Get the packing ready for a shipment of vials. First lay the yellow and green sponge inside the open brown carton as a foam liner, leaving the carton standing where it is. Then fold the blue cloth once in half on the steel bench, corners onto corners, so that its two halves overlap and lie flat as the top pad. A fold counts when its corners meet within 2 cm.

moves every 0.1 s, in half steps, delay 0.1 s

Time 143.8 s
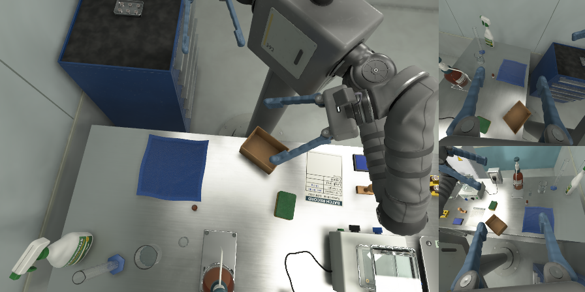C571 R498626357514565426402502482124e434640434 L530629305418557495497503600124e615654261

hold
L504506498
L507514493500502496500
L518532484499504492500
L529554473499506488500
L542578461500506482500
L551596453500508478500e600562536
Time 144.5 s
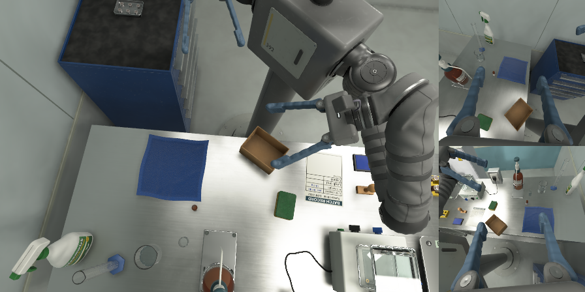C571 R498626357515565426402502482124e434640434 L532634302420560497499503600124e620657263

L555608448498510476500e603564544
L557614448497510474500e598562550
L557618450497510474500e590556553
L555620452497510474500e580552554
L553622452497510472500e572546553
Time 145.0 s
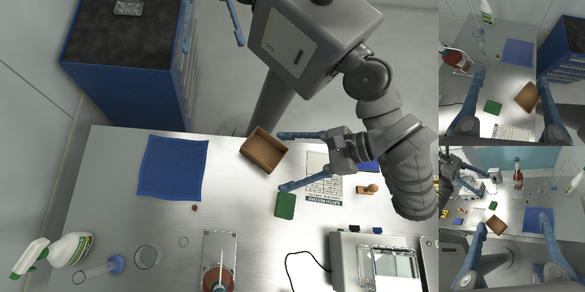C571 R498626357515565426402502482124e434640435 L543655292430571502506504600124e640671272

L554622454499510472500
L552624456497508472500
L550624457497508472500
L548626459497510472500
L546626461497510472500e542512538
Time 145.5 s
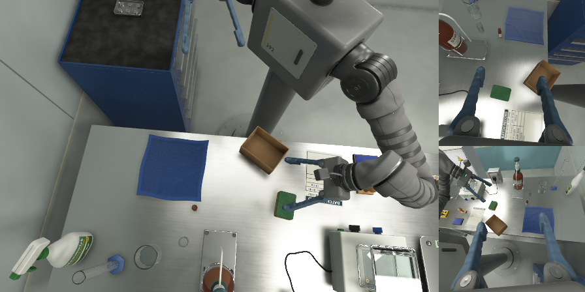C571 R499626357515565426402502482124e434640434 L554680283444583506514503599124e654680283

L542626463497510474500
L539626468498510476500
L532618475498508478500
L524606481498506482500
L517582488499504488500
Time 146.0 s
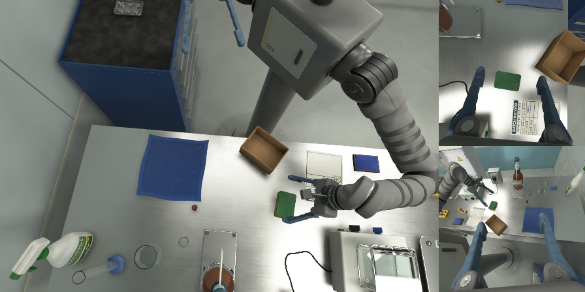C571 R498626357515565426402502482124e434640434 L562706276460591509522501598124e661682290

L511556491
L506532495e501512508
Le498510504
hold
hold
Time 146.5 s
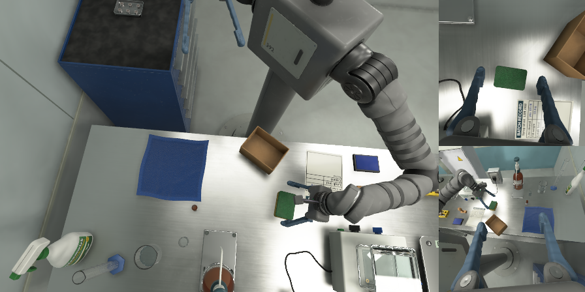C571 R498626357514565426402502482124e434640434 L564717274465593509524500597124e663684292

hold
L498508502
L496518502500500498500
L492538503
L490554503
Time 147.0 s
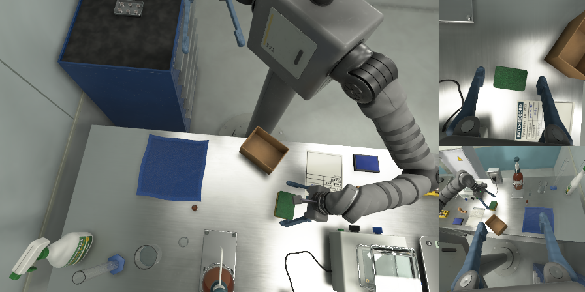C571 R498626357514565426402502482124e434640434 L564719274465593509524500597124e662685293

L490562503
L490558503498498500500
L492544503e495526515
L494530503e495520511
L498516500500500500500
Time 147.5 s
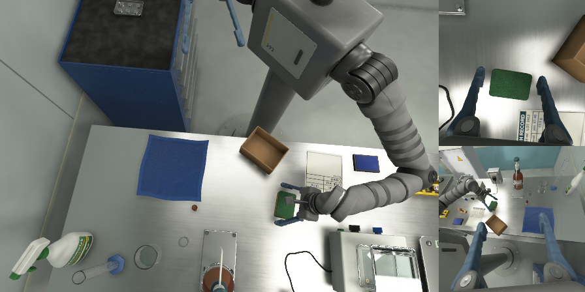C571 R498626357514565426402502482124e434640434 L562730275466594508523500597124e662689295

L498508500
hold
L500500500500500500460
L500500500500500500460
L500500500500500500460
hold
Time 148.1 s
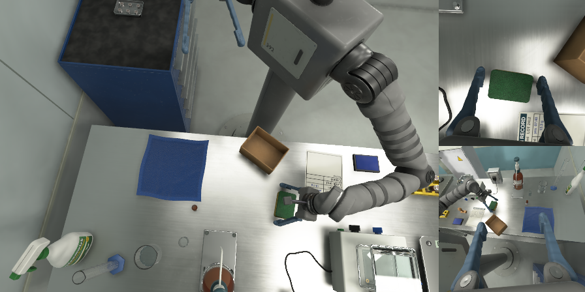C571 R498626357514565426402502482124e434640434 L562732275466594508523500597124e661690296

hold
L500500500500500500471
hold
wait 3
L500494500
L500484502500498500500
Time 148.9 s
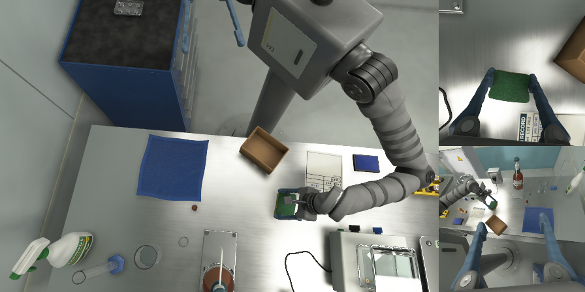C571 R498626357514565426402502482124e434640434 L562732275466594508523500597078e661690296

L499468506502492498500
L495454513502486496500
L492444521503476494500
L487438531503466490500e474482464
L484440542505460487500
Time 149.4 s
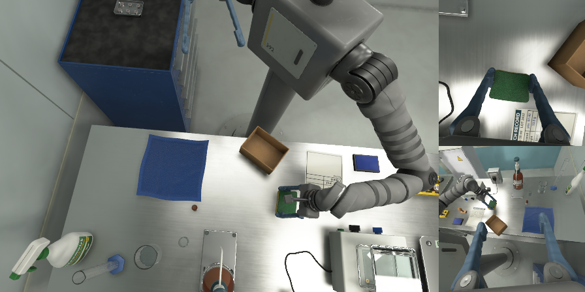C571 R498626357514565426402502482124e434640434 L561724277467594506514499599078e659687291

L479446550505456487500
L476454557505454487500e446468443
L474460563507454485500e434470440
L475466567510456483500e417474438
L473472569514456478500e401478438
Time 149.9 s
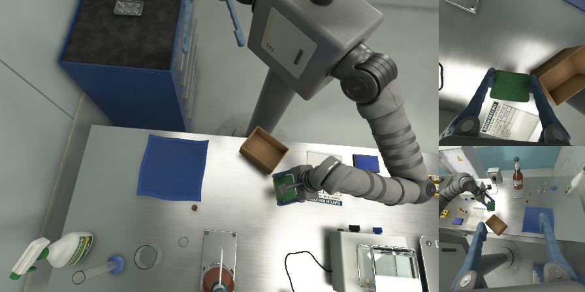C571 R499626357514566426402502482124e434640434 L557714287475597500485496599078e651683282

L473478571514456476500e389478441
L471482571512456477500e382476446
L471486573508456477500e379476454
L471488573506454477500e375476461
L471492573502452480500e374476469
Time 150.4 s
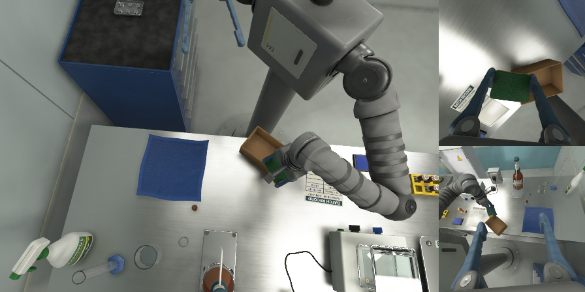C571 R499626357514566426402502482124e434639434 L551710301490599502454493589078e628678270

L469494572498452482500e375478479
L473498567497456486500e386484488
L474500561497462490500e403488496
L481502546497470494500e430492499
L487502531500480498500e454494501
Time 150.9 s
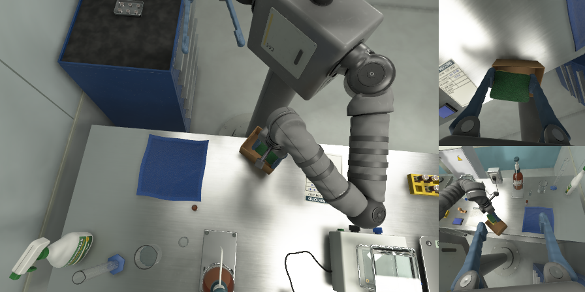C571 R498626357514566426402502482124e434639434 L545709316501600500428501569078e604674265

L494500519500488500500
L497500508
hold
hold
hold
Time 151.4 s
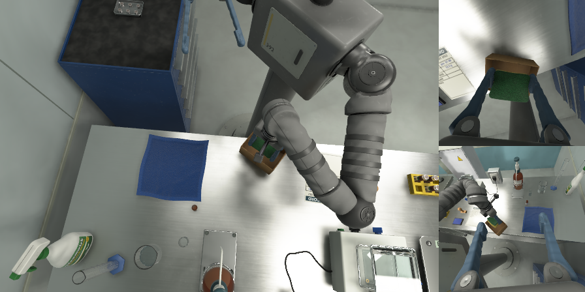C571 R498626357514565426402502482124e434640434 L543709320502600499422502562078e598673266

L500506500
L498516500502500498500e504502500
L498536500500500500500e510506501
L498554500e518508502
L498570500498500504500e526510501
L498578500e530508501
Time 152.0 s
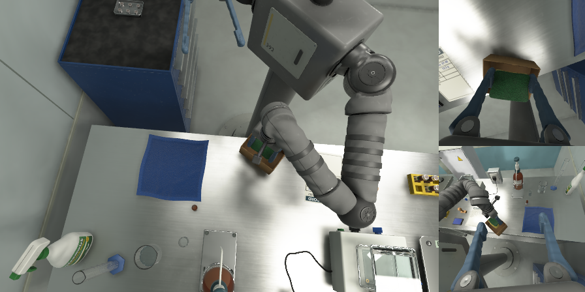C571 R498626357514565426402502482124e434640434 L543714320503600500422502562078e599674266

L500574500499500506500e530504501
L500564500497500506500e524502500
L500546500e518498498
L500530500498500504500e512496499
Le508496499
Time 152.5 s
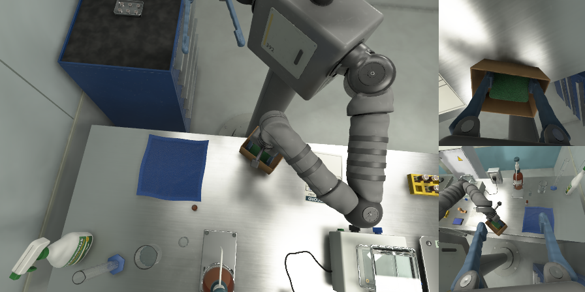C571 R498626357514565426402502482124e434640434 L543728320500600498422501562078e604675266

hold
hold
hold
L500500500500500500520
hold
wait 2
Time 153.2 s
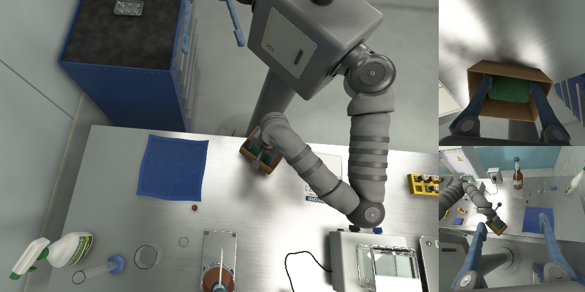C571 R498626357514565426402502482124e434640434 L543730320498600498422500562078e605674266

hold
hold
hold
hold
R492508497 L500494500
R481520494502500500490 L500488500
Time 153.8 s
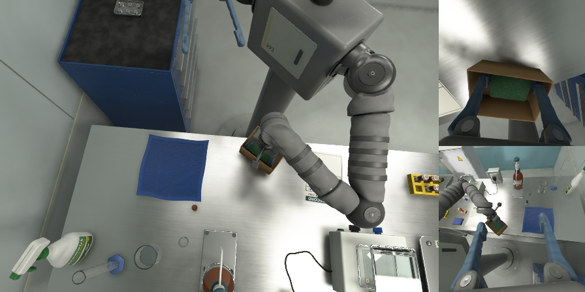C571 R498626357514565426402502482124e434640435 L543729320498600498422500562098e605674266

R463544488506502501500 L500474500
R444566482510502501481 L500460500502500498500
R427586475512502503500 L498442502502500496500
R417598474512502503472 L496430502502498496496
R413608473514504503500 L484428504498496498500
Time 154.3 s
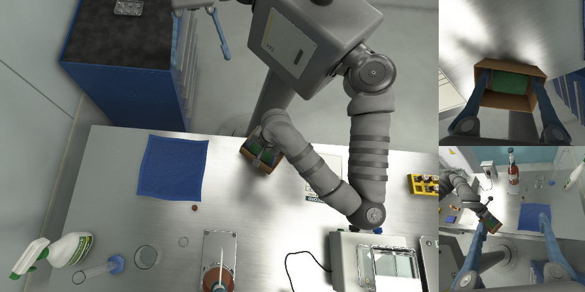C571 R489637354513570429401502483124e434647440 L543722320499600498422501562098e604671265

R413612473514504503463 L471436507494494503488
R415614473514504503500e510556537 L451450511489492507500e423456498
R415616473515504505479e511552531 L431466517487488511479e408448503
R417616474515504505500e511548525 L416480521483486512500e393440511
R419618474515504505491 L404492522481484512490e381436520
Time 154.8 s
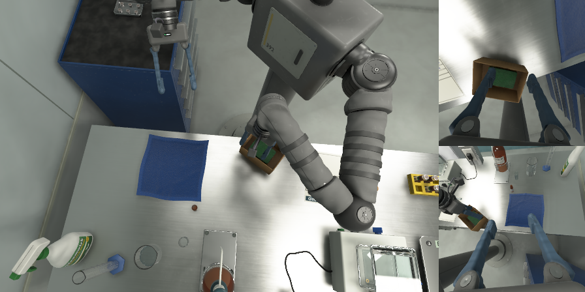C571 R471660348511577437401502485077e435659450 L534711322496600492418501557077e591663264

R421620476514504503500 L398498525481482512500e376436531
R423620476514504503491 L396504525481480512490e379434539
R423622476514504503500 L396508525481480512500e382436548
R425622478515504505491 L396512525481482512490e387438556
R427624477515504505500 L398520523481482512500e394442563
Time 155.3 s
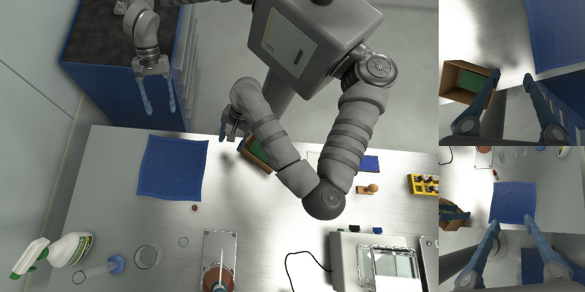C571 R455685342509583445401502488054e438668452 L513711327491597477411502546052e566650270

R431626479515504505491 L402528522481482512493e400456567
R438626480514504503500 L411538519481482512500e410468567
R442626482512504503496 L423544518483484512496e422476566
R452616485510504503500 L441548514487488509500e437480557
R463604488508504503500 L457544510491492507500e454486545
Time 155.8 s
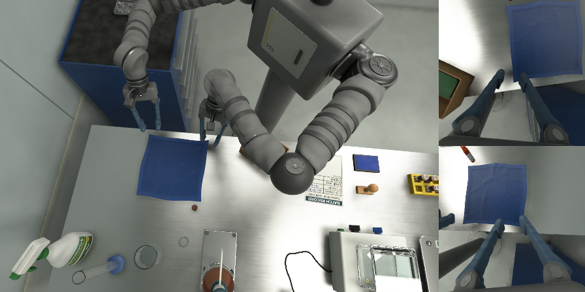C571 R441713338506589454401501490037e440676448 L493719331488592462406501533036e543640286

R475578493 L473536507e471496529
R485552495 L486524503
R494528497 L494514503500498502500
hold
hold
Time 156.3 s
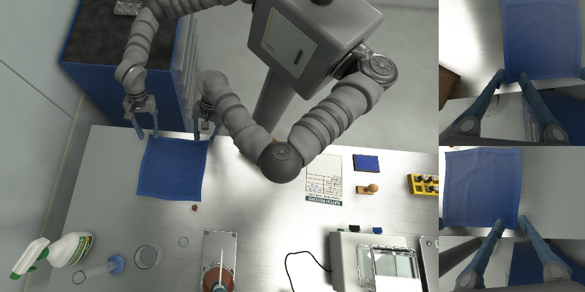C571 R437724337504590456400501491037e442680447 L490724332487591460405500531036e539639290

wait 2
R504504500 L498506498
R508512499 L494514499
R514526497502500502500 L488528497500502500500
R517536494 L483536496
R517538494 L485538495
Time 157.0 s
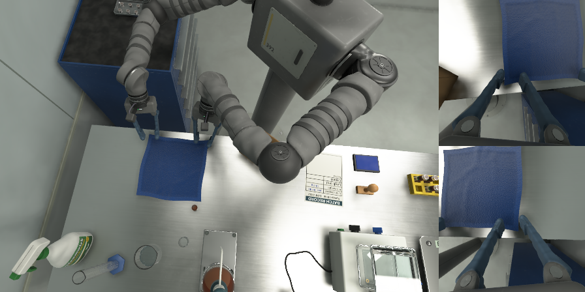C571 R438726336504590456400500491037e442681447 L489726332487591460405500531036e538641290

R514534497 L490534497e491510511
R508524499 L494526501e491500511
R502516500 L496518500e491492511
R500510500 L498510500500500500500
hold
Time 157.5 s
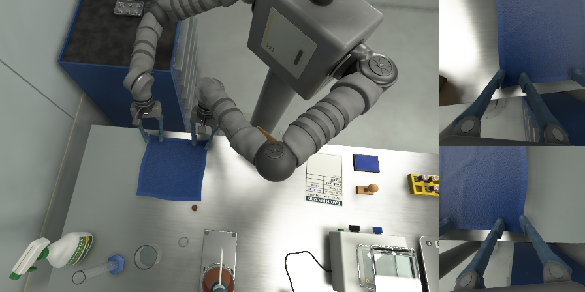C571 R441732336503590457400500491037e443684447 L487733331486591460405500531036e537643291

hold
hold
R502506498500500500490 L498506498500500500490
R506508497500500500490 L496506496500500500490
R508508495500500500490 L493506495500500500490
R508510495 L491506495
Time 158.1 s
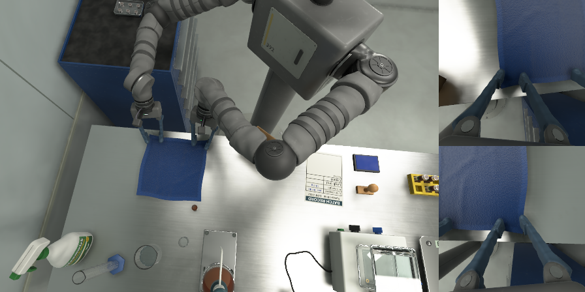C571 R441733335503590457400499491030e444685446 L486733331487591460405500531036e536642292

R507508493500500500490 L491506495
R507508493500500500490 L491506495500500500490
R507508493500500500491 L493508493500500500490
R508508495502500500492 L491508493500500500490
R508508495500500500495 L493508493
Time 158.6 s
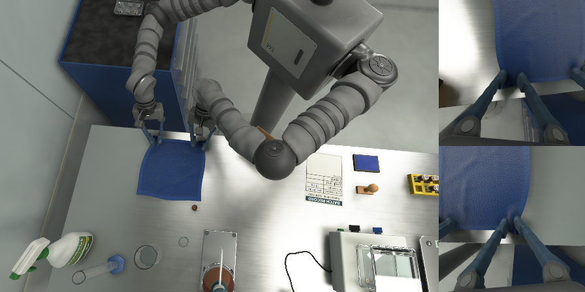C571 R442733334503590456400499491008e444685445 L485733330486591460405500531026e536643292

R508508495 L493508493500500498492
R506508495 L495508494500500500492
hold
L500506498500500500495
L500506498
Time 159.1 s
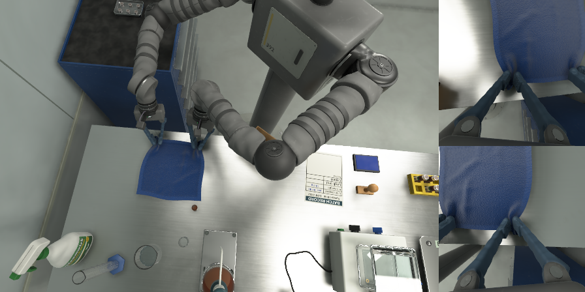C571 R444733333503590456400499491004e444685445 L483733329486591460405500531007e536643292

hold
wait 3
R500500500 L500498498
R500490498502500498500 L500488498
R500466498 L502464498
R500440498 L502438498500500498500
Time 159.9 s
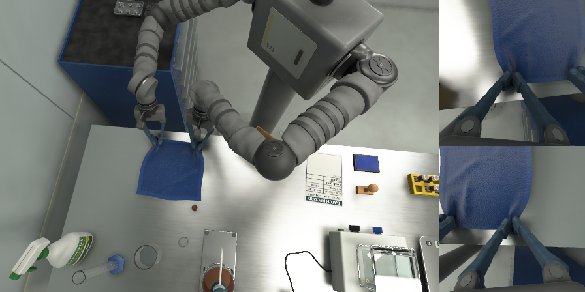C571 R444733333503590456400500491004e444685444 L483733329487591460405500531004e536643292

R500410498502500500500 L502412498
R500392502 L500394500502500498500
R500380502504500500500 L500382502
R500376504 L501378506504500498500
R500384504504500500500 L501384506
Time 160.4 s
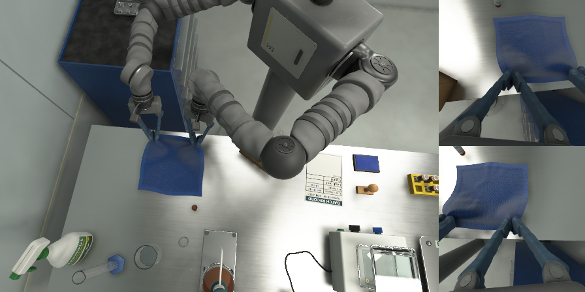C571 R444716333503590458400500492004e440676442 L483716329487591461405500531004e539631291

R500394504e484444480 L500396504504500498500
R500412502504498500500 L500412502
R500426500 L500426500
R500436500 L500436498
R500442500502500500500 L500442498502500500500
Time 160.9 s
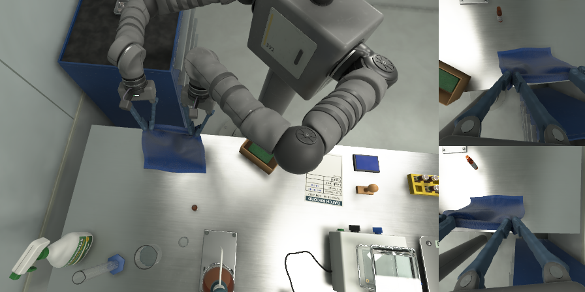C571 R444695334504591460400500491004e436664438 L483695330488592463405500531004e543618291

R500444498 L500444498
R500444498 L500446498502500498500
R500446498 L500448498
R500450500502500500500 L500450500
R500460500 L500460500502502500500
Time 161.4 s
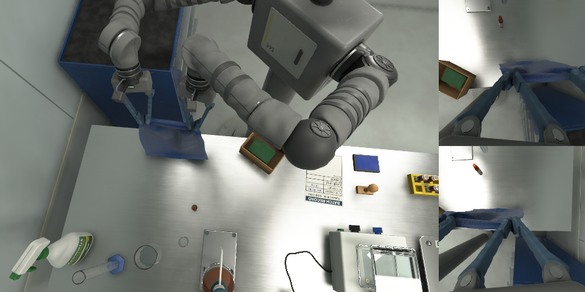C571 R444683333504592460400500491004e435657435 L483683329489592464405501531004e545611291

R500472500 L502472500
R500482500 L500484500
L500492500500500500500
hold
L500500500
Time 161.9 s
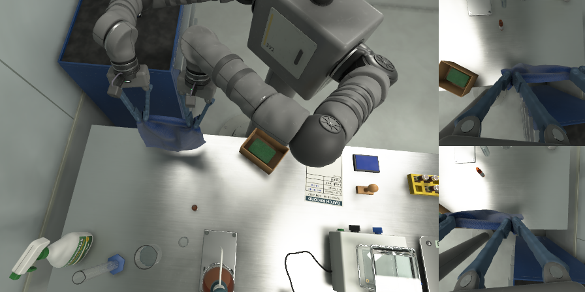C571 R444677333504592461400500492004e435653434 L483678329489593464405500532004e547607292

hold
hold
hold
hold
hold
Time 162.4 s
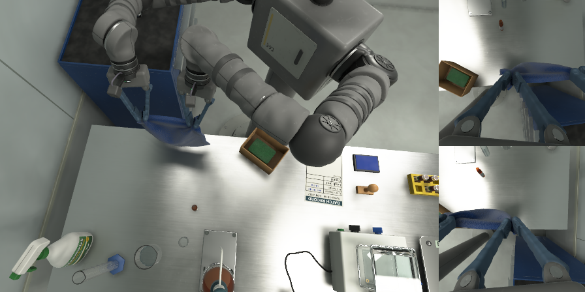C571 R444677333504592461400500492004e435653434 L483678329489593464405501531004e547607292

hold
hold
hold
hold
hold
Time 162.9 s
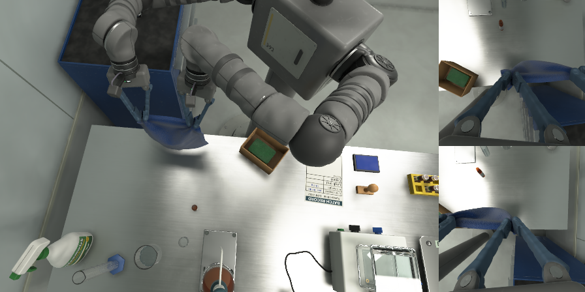C571 R444677333504592461400500492004e435653434 L483678329489593464405501531004e547607292

hold
hold
R500506500 L500506500
R500514498 L500514500
R500530496498500500500 L500530498498500500500
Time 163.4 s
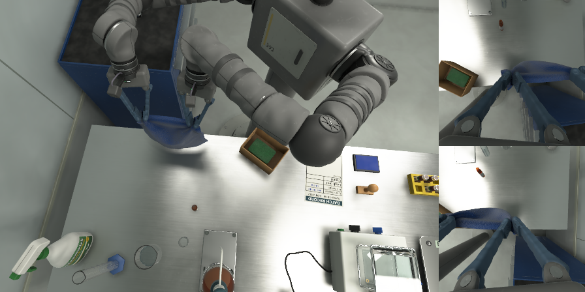C571 R444677333504592461400500492004e435653434 L483678329489593464405500531004e547607292

R499544490 L499542492
R498554482496500500500 L498554482496500502500
R497560472e509546489 L497560472
R496566458496500498500 L496566460496500502500
R494570446494500499500 L495568448496500502500
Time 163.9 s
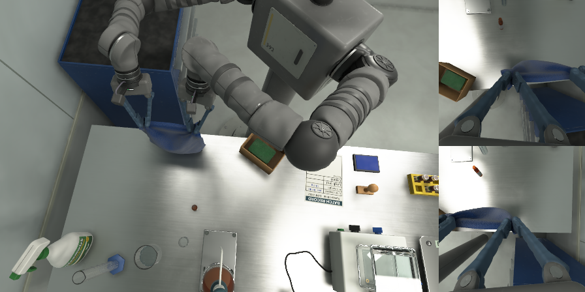C571 R443686331504592460400500492004e436658434 L483686327488592463405500531004e546612290

R493574434494500501500 L493572434494500503500
R492574426494500501500 L492574424
R492572418494500501500 L492572418494500503500
R491566414494500501500 L489566413494500503500
R491554410492500501500 L491552408494500503500
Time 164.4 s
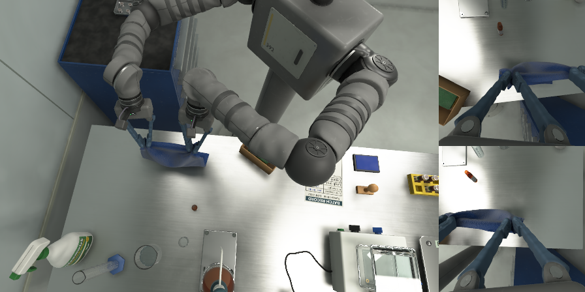C571 R442701318504590457400501491004e439668425 L482701314487591460405500531004e549621284

R490538406 L492538404494500503500
R491526408494500501500 L491524408494502503500
R491516414494500501500 L491518414494502503500
R493510434 L493512434
R495506454 L495506454
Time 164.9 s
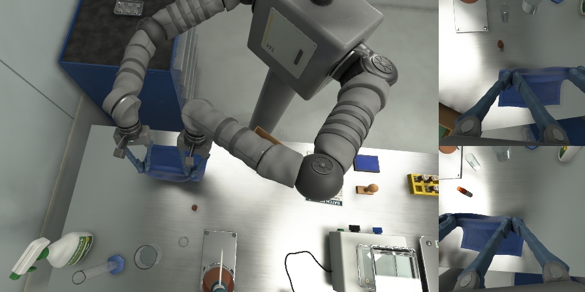C571 R440709299505589454400501491004e444671410 L480709295486589457405500531004e555627278

R497502474 L497502474
L499500488498500500500
hold
hold
hold
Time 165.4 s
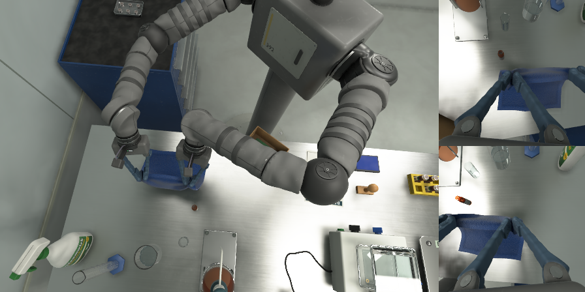C571 R440710293504588452400500491004e446671405 L479710289485588455405500531004e557627276

R503502510 L501502508
R504506522500502500500 L504506520502502500500
R508514543502504500500 L508514539502504500500
R513522563502506500500e488528558 L512520557504506500500
R516532577504506502500e487534570 L515530569504506500500
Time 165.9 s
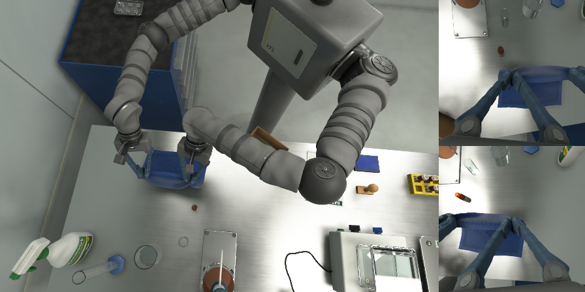C571 R441711297503588453400500493004e445672408 L480711293485589456405500532004e556628277

R517538583504506502500 L516538575504506498500
R517548583506506499500 L516548573506508497500
R516556577506506499500 L515556567506508497500
R513560563506506499500 L511558551506508499500
R509558545504506500500 L508556539504506500500
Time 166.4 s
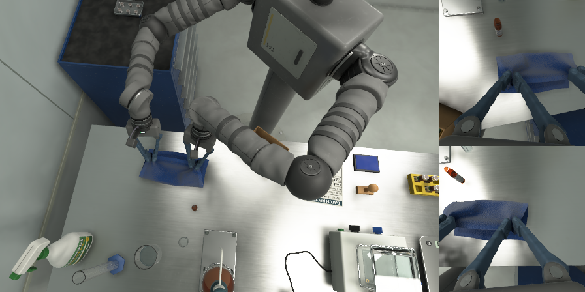C571 R444720313501589455400499497004e443679423 L483720307484590459407500537004e551632279

R505546528 L504542524
R503532514 L501528512502502500500
R501518506 L500514504
hold
hold
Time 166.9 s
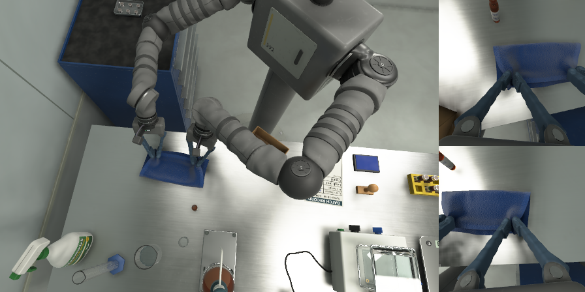C571 R445728318500590456400500500004e444683429 L484727311483591461408499539004e549638280

hold
R500500500
hold
R498500502500500500518 L502500500500500500518
R496498502 L506500499498502500500
R490496505502502500540 L512500501498502500540
R483496506 L520498500
R477496508 L524496500
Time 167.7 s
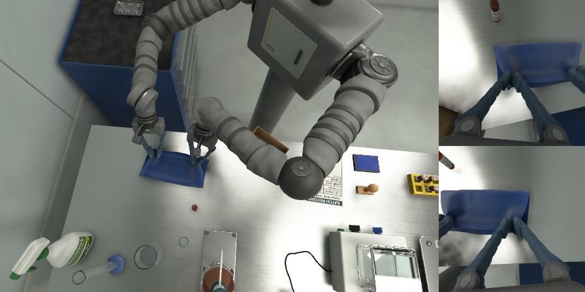C571 R444727319500590457400500500031e444683429 L485727311483590461408500539011e550638280

R475496509 L528496499
R479492508 L522494500
R486486505 L514488501
R494470503 L506470501
R498450502500500502503 L504450502
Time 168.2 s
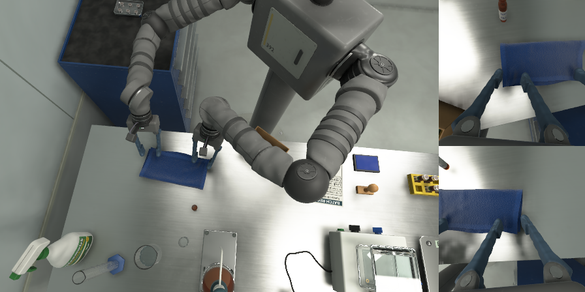C571 R440726320499590457400500500044e443682431 L489726311483590461408499539044e552637278

R502426504500500502513 L504426502500500498513
R507404507 L508404503
R509388513500500500533e482448498 L515388505500500500535
R514380521 L525380507
R519392524500498498517 L529392509500500500540
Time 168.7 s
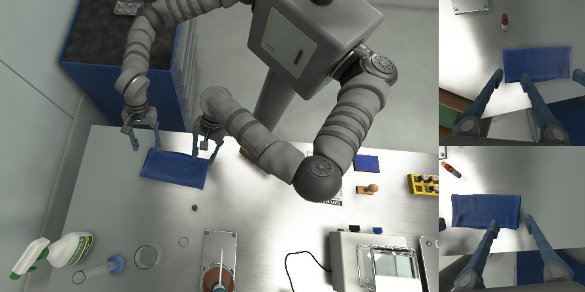C571 R440711321499590457400499501073e440674430 L490711312483590461408500539044e555627278

R516416522 L527416509500500498528
R512446517 L519446506
L510472503
hold
R502498500
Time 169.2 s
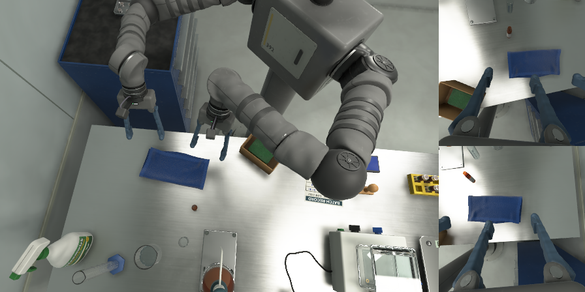C571 R443695325499590456400499500090e437666432 L495695313483590461408500540090e560616278

hold
hold
R500500500
hold
hold
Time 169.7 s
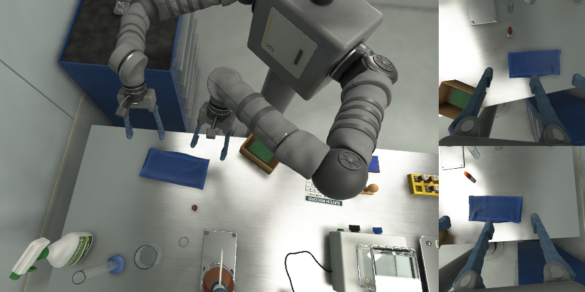C571 R443694325500590457400500500090e437665431 L495694313483590461408500540090e560616278

hold
hold
hold
hold
hold
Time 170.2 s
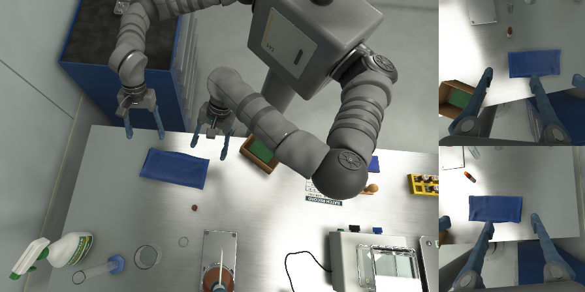C571 R443694325500590457400500500090e437665431 L495694313483590461408500540090e560616278

done
